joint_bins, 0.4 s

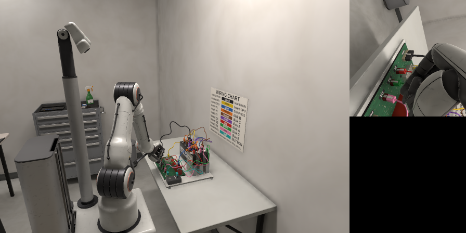R joints -62 27 124 32 -28 -60, 403 513 81, 62 -1 -79, 2 100 0, 0, tips 30 62 114, 24 68 177, 9 62 106, -14 57 94, -32 55 85. Torso joints 535. Base. Camera 17 -750 814, 34 89 -29, 93 -36 -1

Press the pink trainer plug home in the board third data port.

129 128 128 126 128 130 0 128 128 128 128 128 128 128 128 128 128 128 128 128 128 128 128 128 128 128
